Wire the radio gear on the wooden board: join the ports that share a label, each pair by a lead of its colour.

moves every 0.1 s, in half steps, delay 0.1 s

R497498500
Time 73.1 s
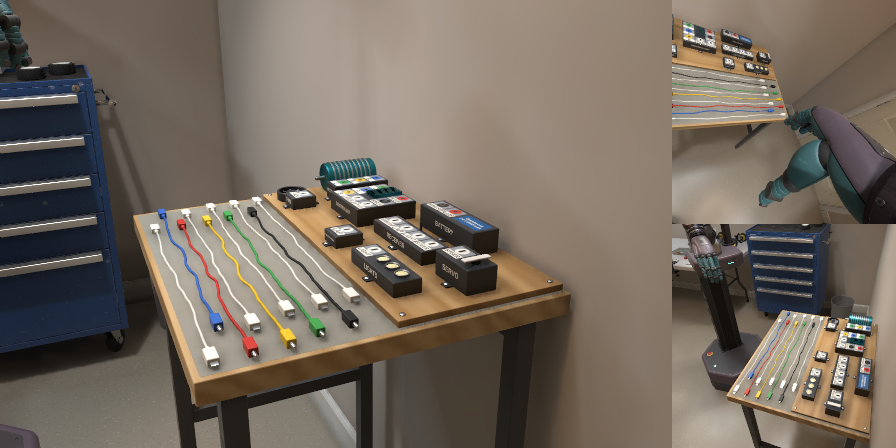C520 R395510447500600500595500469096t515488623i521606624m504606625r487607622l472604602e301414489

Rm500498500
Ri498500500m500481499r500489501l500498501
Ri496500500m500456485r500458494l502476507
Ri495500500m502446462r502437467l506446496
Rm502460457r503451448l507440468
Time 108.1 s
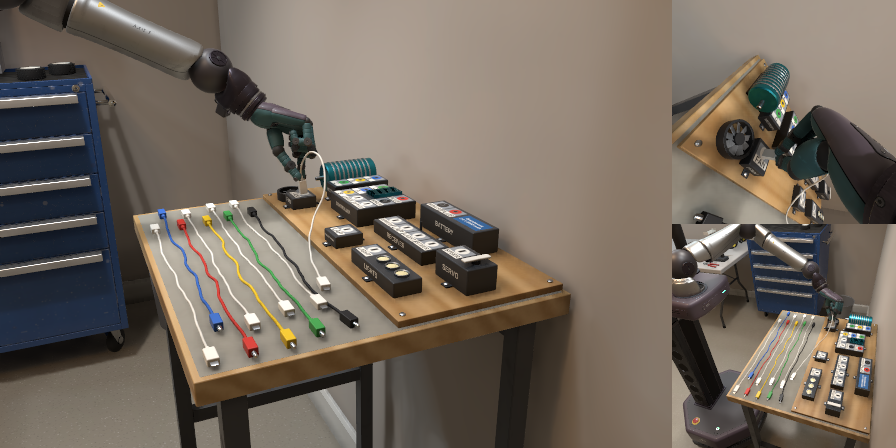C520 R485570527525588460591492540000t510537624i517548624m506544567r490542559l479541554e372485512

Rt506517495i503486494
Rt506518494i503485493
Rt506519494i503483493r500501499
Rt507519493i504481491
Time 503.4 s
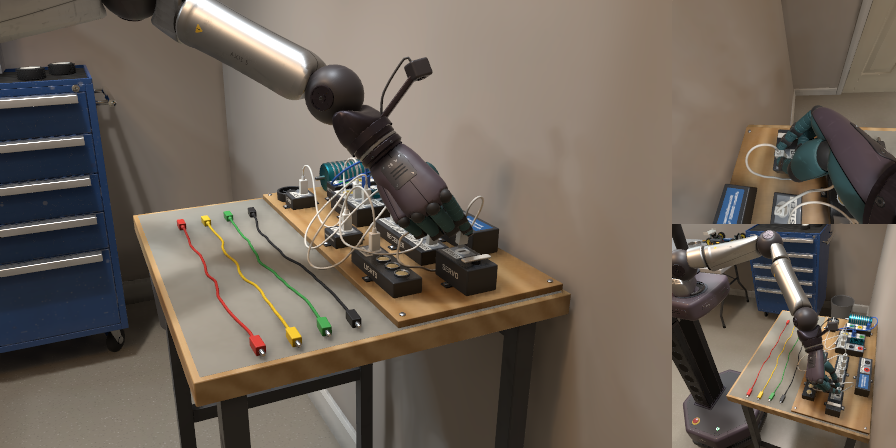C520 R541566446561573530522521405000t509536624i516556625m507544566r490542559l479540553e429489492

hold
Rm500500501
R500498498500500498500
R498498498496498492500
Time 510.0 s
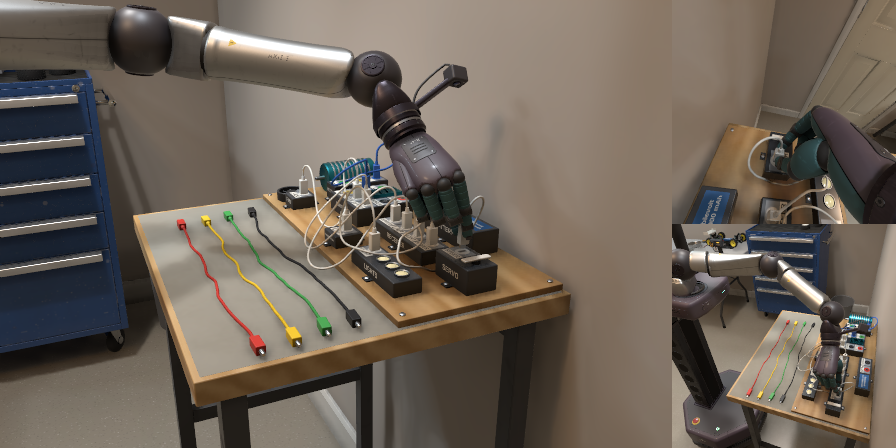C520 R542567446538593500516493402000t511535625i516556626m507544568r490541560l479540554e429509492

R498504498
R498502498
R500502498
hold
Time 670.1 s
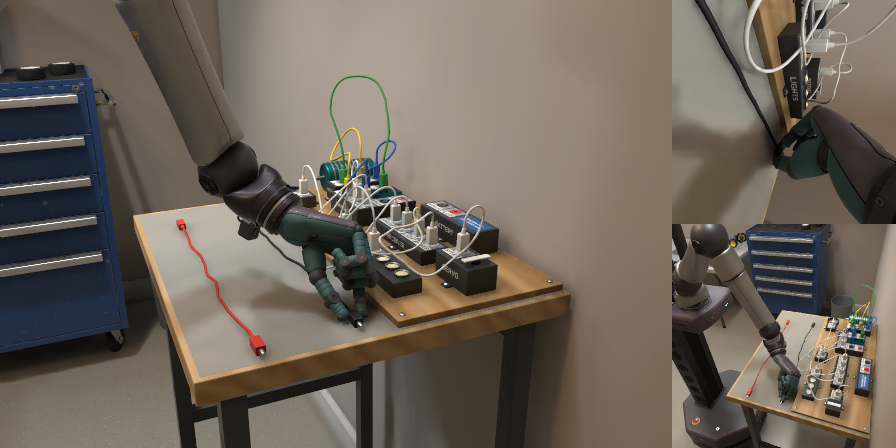C520 R504584423523568430595499531001t515535625i515559627m506544574r490540566l479539560e443465424

Rt503524490i505474488
Rt503521491m500500497r500500497l501500497
Rt503520492m500500497r500500497l501501497
Rm500500497
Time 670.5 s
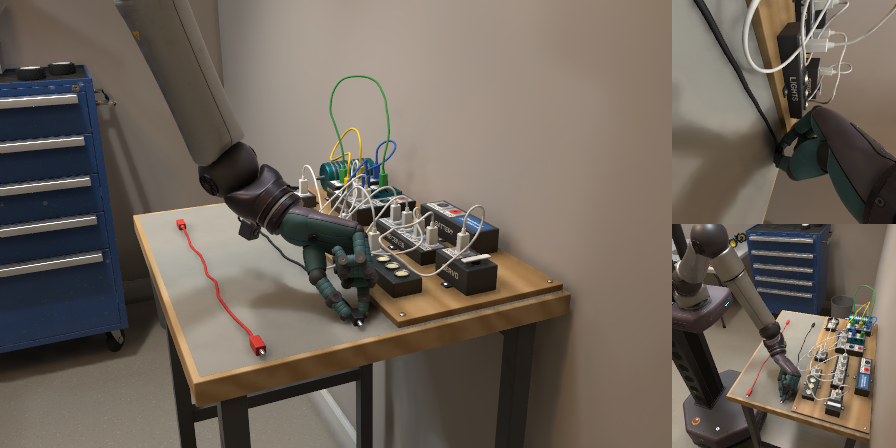C520 R505584423523568430595499531000t515538624i516559626m506544570r490540563l479539556e443465424

Rm500500497r500500497l500500498
Rm500500497l500500498
Rm500500497r499500497l500500498
R496496498
R494482500m500500497r500501498l500501499
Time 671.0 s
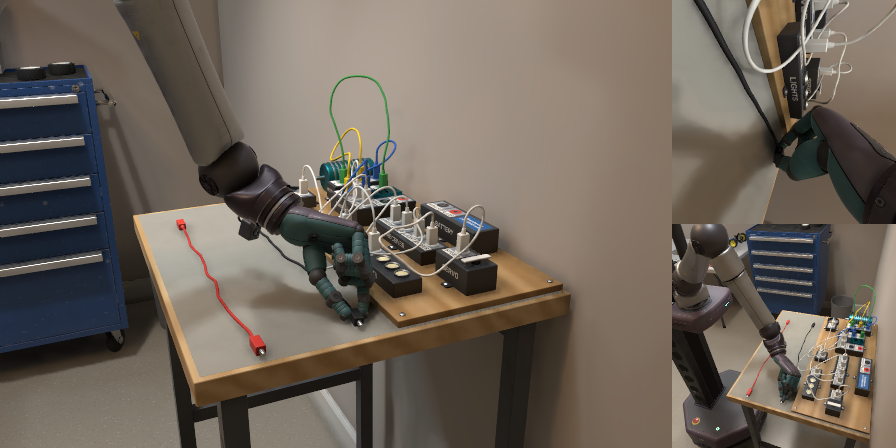C520 R505584423523568431595499531000t515538624i516559626m506544566r490540558l479540553e443465424

R493458510504500504500
R490432527514496505500t502514495i503480492m500501498r500501498l500501499e449440487
R485418549525494509500t501508497i502486495r500501498l500501499e431424482
R480414567535492512500
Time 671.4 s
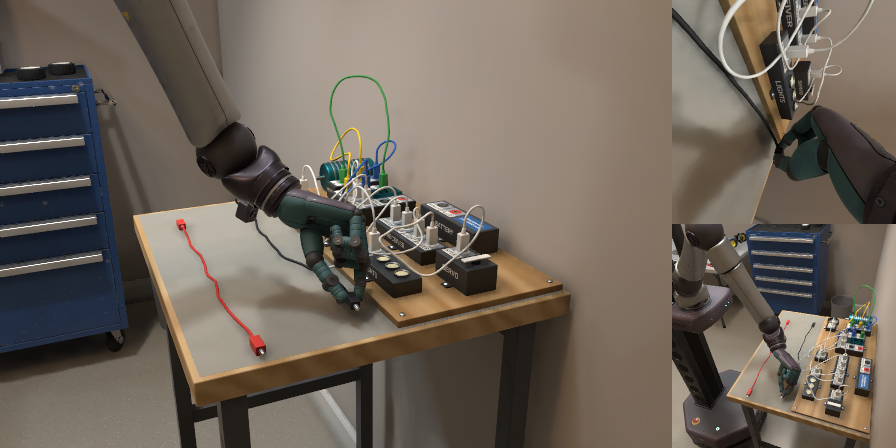C520 R503576427522573435595500532000t515537624i516558626m506545563r490541556l478541551e436457423

R475420584541490516500t501510497r499502499
R473428590543490517500t502511497i502488496l500501500
R473440590545490517500
R475450590545488517500
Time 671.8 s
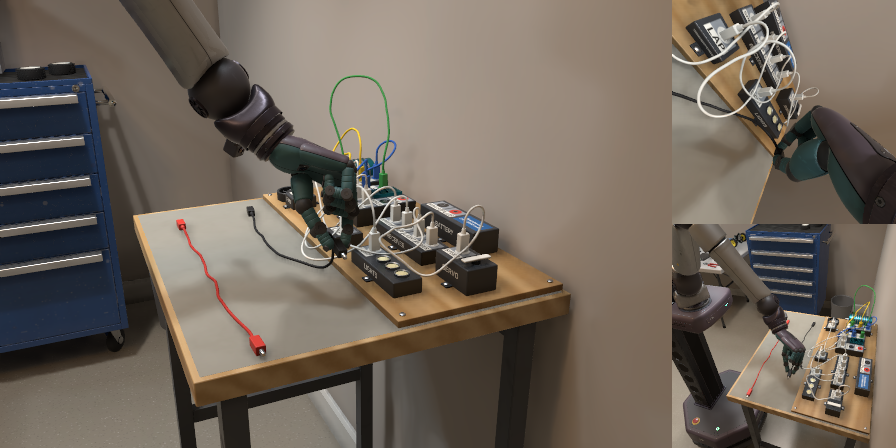C520 R500566439519586452593500537001t515536624i516558626m506545563r490543556l478542551e426448422

R477458588545488519500t501513496i502487495e459472490
R479462585543488519500t501511497i502488496e469480490
R485466583543490521500e485492477
R491466585543490521500e503508452
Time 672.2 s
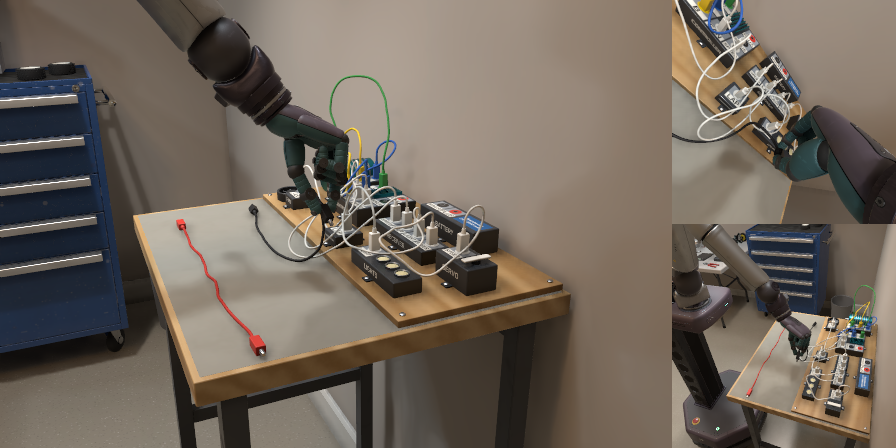C520 R496559455511596475590500543001t515536624i516558626m506545563r489543556l478542551e418442421

R499470584543490521500
R507472584543488521500
R517474583543488521500t502514496i503485495
R527474582544488523500t502516495i503483494
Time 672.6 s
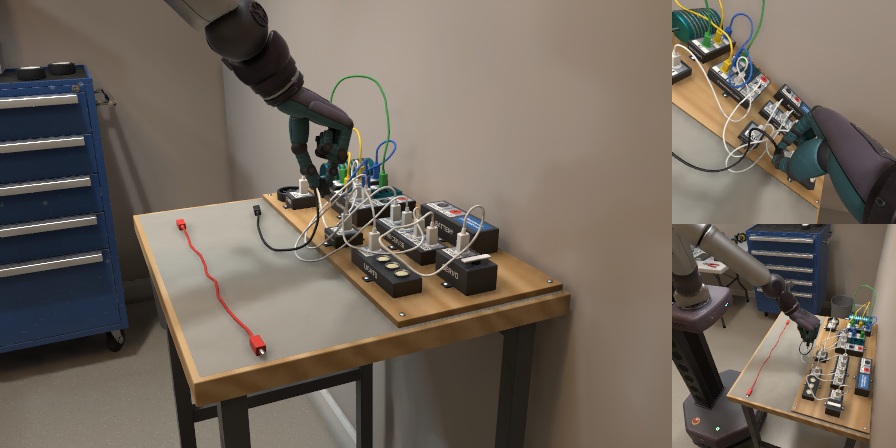C520 R496555471499600501587500549001t515536624i516558626m506545563r489543556l478542551e423448406

R541478580544490523500t502518493i503481492
R555482575542490526500t502511496i501487495e594658406
R568490570542490526500t502513496i502485495e600688424
R580498565542490526500t502512496i502487496e599712450
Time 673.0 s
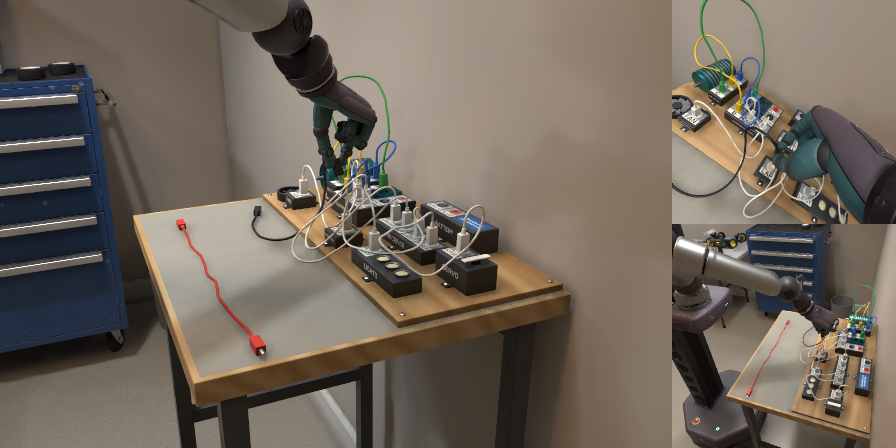C520 R502552484486597521585500553001t515536624i516558626m506545563r489543556l478542551e434463394

R588512563542490526500t502515495i503484494e589718487
R588530569540490526500t502513496i502487495e580722527
R576546565536490524500e565722554
R555554555527492520500t502515495i502485494
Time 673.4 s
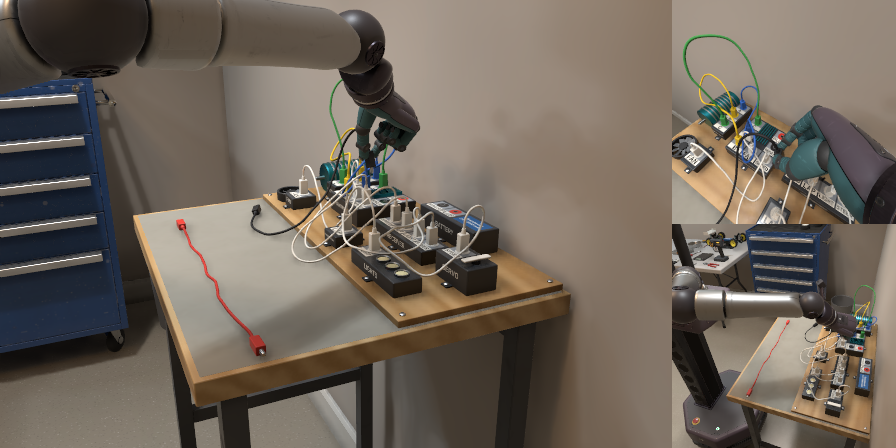C520 R517554497469585542581499559001t515536624i516558626m506545563r489543556l478542551e452506392

R535556542521494517500t502518494i503482493e516712571
R520554529t502514495i503485495e500692572
R509552521508500505500t502512496i502488496e489676575
R505540510502502504500t502511496e483618557
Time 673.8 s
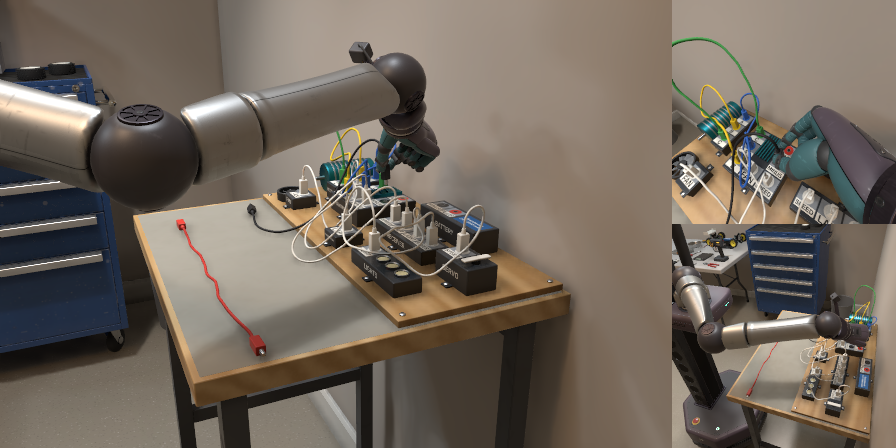C520 R522562503462578549579500562000t515536624i516558626m506545563r489543556l478542551e454537403

R500522504
R500508500
hold
hold
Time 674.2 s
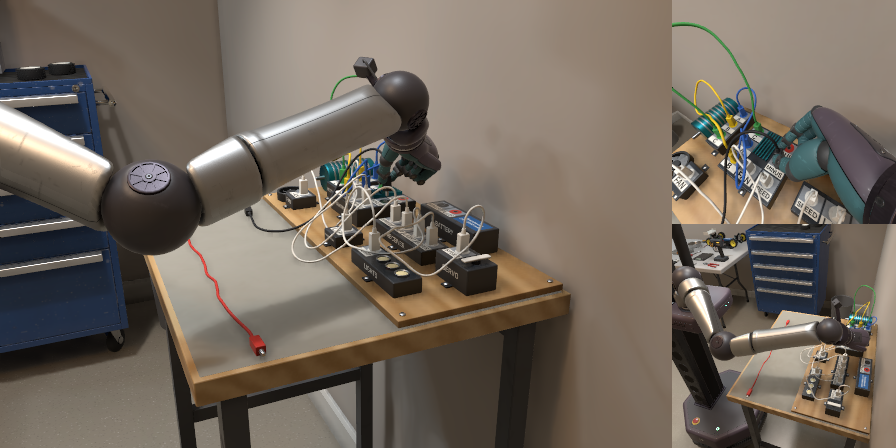C520 R522565504461578550579500561001t515536624i516558626m506545563r489543556l478542551e452545407

hold
hold
R498498500
R498496502
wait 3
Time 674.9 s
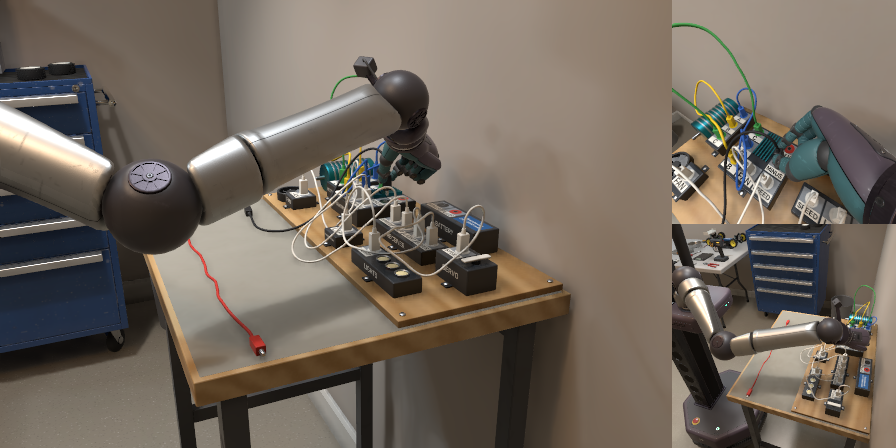C520 R522565504462578549579500561001t515536624i516558626m506545563r489543556l478542551e453545407

R496502498504510498500e493508482
R494502498506514498500
Re492500470
R496500498504506500500e499484476
Re505468480
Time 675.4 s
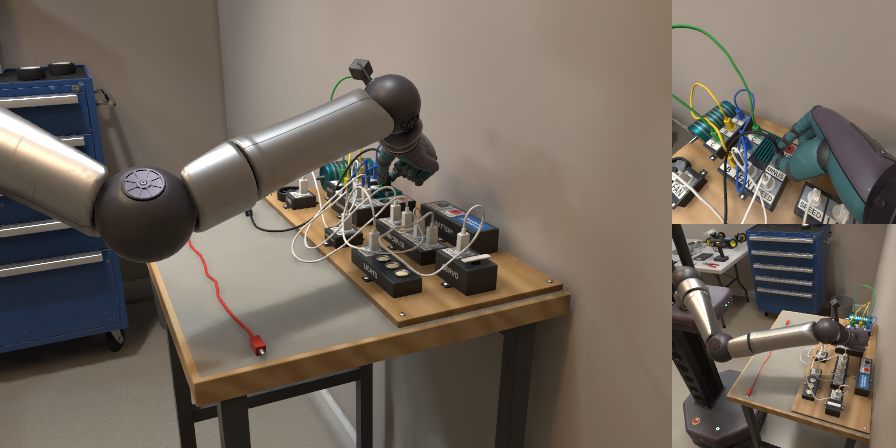C520 R522565504465577553582498557001t515536624i516558626m506545563r489543556l478542551e451546404

R498504496506510500500
R494506496510522497500e487496457
R492506496512524497500
hold
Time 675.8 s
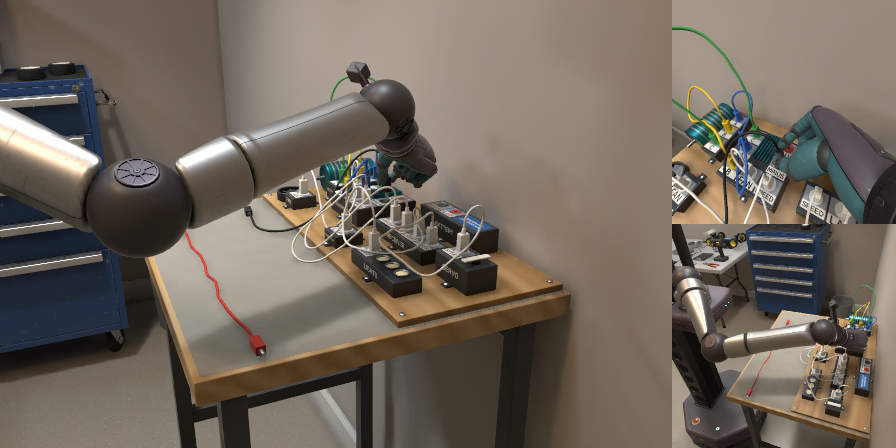C520 R522566504468576557585497552001t515536624i516558626m506545563r489543556l478542551e451543400

R494502498504508500500
hold
R498500500
hold
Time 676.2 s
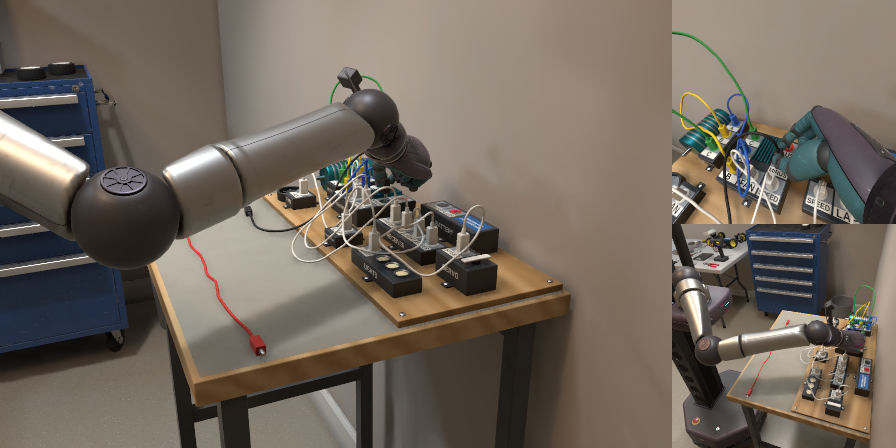C520 R522567504473574562589494546001t515536624i516558626m506545563r489543556l478542551e449544396

R498500500
R498504500498500504500
R498508502496500506500
R498510500
R498510500500500500500
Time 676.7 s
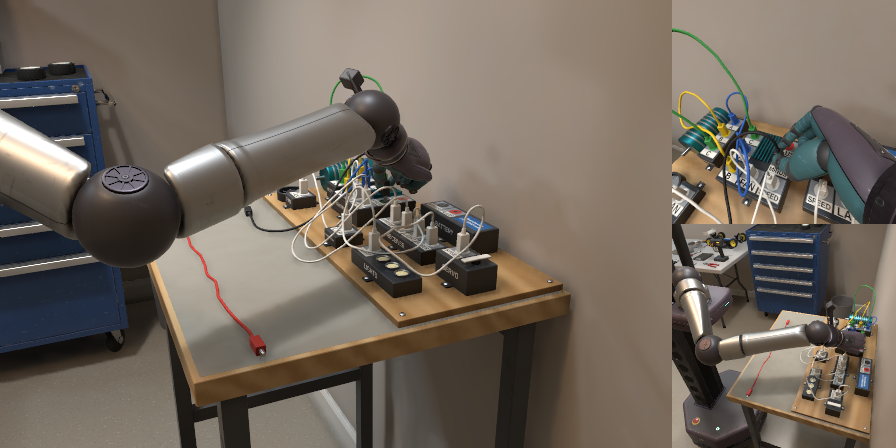C520 R522568504471574561589497546001t516536624i516558626m506545563r489543556l478542551e450544397

R496510498502500496500e498500494
R496510496502500494500t500512496i502486495e497498490
Rt500515495i503483494e498496492
Rt500517494i503481493
